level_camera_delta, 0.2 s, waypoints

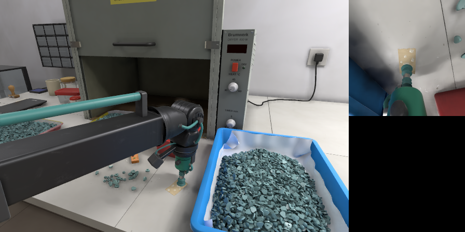R 13 373 437, -6 100 -6, -84 -2 54, 0. Camera 373, -1 37 93, 100 1 0

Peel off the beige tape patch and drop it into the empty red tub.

R500499501500500500500
